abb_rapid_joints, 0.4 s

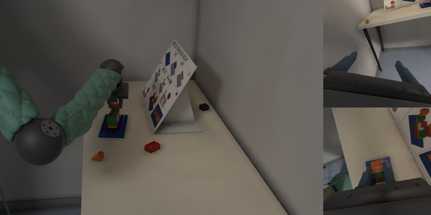R joints 31 45 -53 115 -122 64 -12, 663 -120 848, 23 48 -85, 90 -43 0, 31. L joints -54 0 0 132 1 -10 151, 328 241 771, 93 0 -37, -17 -88 -44, 110. Torso joints 784. Base. Camera 189 -1499 1471, 41 82 -40, 90 -43 3
T_ROB_R: MoveAbsJ [31.3,45.3,-52.9,114.5,-122.1,63.9,-11.8], vmax, fine, tool0;
T_ROB_R: g_MoveTo 30.8;
T_ROB_L: MoveAbsJ [-54.3,0.0,0.0,132.3,0.8,-9.6,151.3], vmax, fine, tool0;
T_ROB_L: g_MoveTo 110.0;
Set_torso [784.4];
Set_base [0.0,0.0,0.0];

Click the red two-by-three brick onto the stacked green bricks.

T_ROB_R: MoveAbsJ [31.3,45.3,-52.8,114.9,-122.5,64.1,-11.1], vmax, fine, tool0;
T_ROB_R: g_MoveTo 49.8;
T_ROB_L: MoveAbsJ [-54.4,0.0,0.0,132.4,0.9,-9.5,151.3], vmax, fine, tool0;
